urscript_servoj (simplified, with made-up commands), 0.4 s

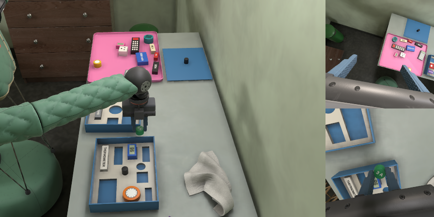R joints 117 71 -117 104 -82 86 -55, 720 -520 91, 0 1 -100, 100 -7 0, 28. L joints 137 69 -92 117 105 -103 50, 583 384 478, 43 0 -90, 0 -100 0, 110. Torso joints 546. Base. Camera 659 -1447 966, 12 75 -65, 99 -14 2
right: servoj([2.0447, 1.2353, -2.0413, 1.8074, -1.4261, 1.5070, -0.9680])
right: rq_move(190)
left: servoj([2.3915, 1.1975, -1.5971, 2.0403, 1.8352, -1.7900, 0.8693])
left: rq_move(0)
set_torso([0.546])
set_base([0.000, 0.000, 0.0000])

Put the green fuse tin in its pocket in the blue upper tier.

right: servoj([2.0340, 1.3188, -2.0241, 1.7037, -1.4620, 1.5474, -1.1413])
right: rq_move(254)
left: servoj([2.3911, 1.1968, -1.5974, 2.0393, 1.8348, -1.7901, 0.8689])
set_base([0.000, 0.000, -0.0002])
